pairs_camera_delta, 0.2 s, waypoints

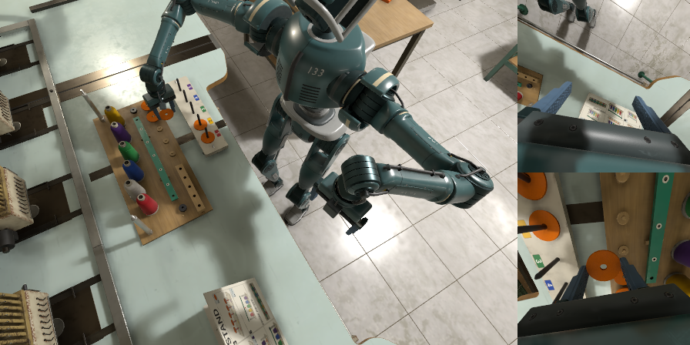R -387 -249 1210, -3 46 89, -80 52 -30, 57. L 182 100 722, -3 45 89, 68 66 -32, 110. Base. Camera 1068, 3 -46 -89

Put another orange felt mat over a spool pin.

R: position x=+41 y=-35 z=-18 rotation rx=+0.7 ry=-3.4 rz=-7.8 grip=-2 | L: position x=+0 y=+0 z=+0 | base forward=+0 left=+0 turn_left=+0.0
